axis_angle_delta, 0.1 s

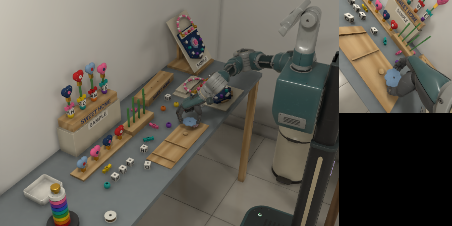R 468 67 55, 0 0 -100, 95 31 1, 56, tips 15 11 125, 24 82 125, 6 82 125, -10 41 58, -22 42 52. Base. Camera -147 1460 1155, 38 -73 -57, -89 -46 0

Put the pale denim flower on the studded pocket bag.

position: 0.3 -5.0 0.3; rotation: -0.59 0.74 -0.32 0.1; gripper: 4.1; thumb: 0.0 0.7 0.0; index: 0.0 -0.4 0.0; middle: 0.0 -0.4 -0.1; ring: 0.0 0.0 0.0; little: 0.0 0.0 0.0
base: 0.0 0.0 0.0
